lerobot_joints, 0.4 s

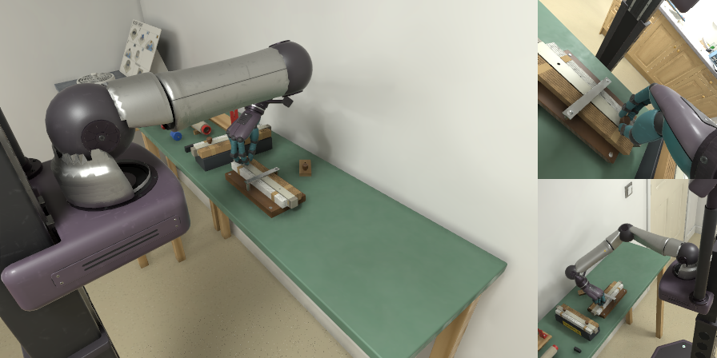R joints 4 89 67 65 129 -96 46, 469 221 67, -2 -1 -100, -99 -15 2, 9, tips 14 34 124, 23 57 125, 6 60 125, -10 43 56, -22 42 51. Torso joints 831. Base. Camera -29 -531 594, 50 66 -56, 77 -63 -5
{"j1.pos": 4.5, "j2.pos": 88.9, "j3.pos": 67.3, "j4.pos": 65.3, "j5.pos": 129.0, "j6.pos": -96.1, "j7.pos": 46.3, "grip.pos": 9, "thumb_x.pos": 13.8, "thumb_y.pos": 34.4, "thumb_z.pos": 124.1, "index_x.pos": 23.5, "index_y.pos": 57.0, "index_z.pos": 125.3, "middle_x.pos": 5.5, "middle_y.pos": 59.5, "middle_z.pos": 124.8, "ring_x.pos": -9.9, "ring_y.pos": 43.2, "ring_z.pos": 56.0, "little_x.pos": -21.8, "little_y.pos": 41.6, "little_z.pos": 50.7, "t1.pos": 831.3, "forward.pos": 0.0, "left.pos": 0.0, "turn_left.pos": 0.0}

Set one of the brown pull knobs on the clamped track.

{"j1.pos": 18.6, "j2.pos": 88.4, "j3.pos": 68.3, "j4.pos": 76.9, "j5.pos": 137.3, "j6.pos": -72.6, "j7.pos": 78.3, "grip.pos": 0, "thumb_x.pos": 15.8, "thumb_y.pos": 51.8, "thumb_z.pos": 118.2, "index_x.pos": 21.5, "index_y.pos": 47.9, "index_z.pos": 121.8, "middle_x.pos": 5.5, "middle_y.pos": 52.2, "middle_z.pos": 121.6, "ring_x.pos": -10.1, "ring_y.pos": 42.7, "ring_z.pos": 55.6, "little_x.pos": -21.4, "little_y.pos": 41.6, "little_z.pos": 50.6, "t1.pos": 831.3, "forward.pos": 0.0, "left.pos": 0.1, "turn_left.pos": 0.0}
